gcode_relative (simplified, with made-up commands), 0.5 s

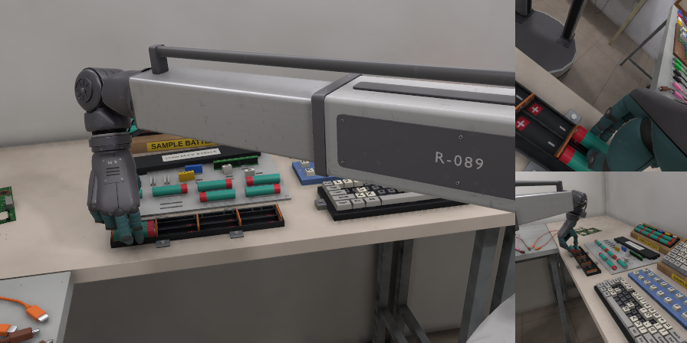R 662 345 14, 23 -9 -97, -92 31 -24, 17, tips 14 32 122, 23 63 123, 7 64 123, -8 29 65, -17 31 57. Base. Camera -117 513 494, 80 -41 -44, -47 -88 -4

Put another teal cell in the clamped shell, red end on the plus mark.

G91 G1 X0.0 Y0.0 Z0.0 A0.0 B0.0 C0.0 S30.3
M100 (thumb) 1.1 -7.9 -0.3
M100 (index) 0.0 5.8 0.2
M100 (middle) 0.1 4.3 0.0
M100 (ring) -0.9 1.0 7.4
M100 (little) -0.8 0.4 9.7
